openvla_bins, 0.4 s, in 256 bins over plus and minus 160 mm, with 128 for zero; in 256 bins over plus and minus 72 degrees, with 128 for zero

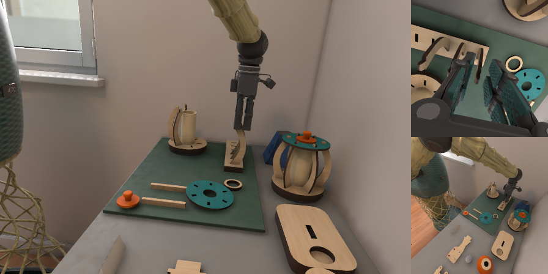R 115 -45 818, -7 94 32, -12 31 -94, 25. Camera 389, 7 -94 -32

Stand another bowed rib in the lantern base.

126 147 134 128 128 128 57
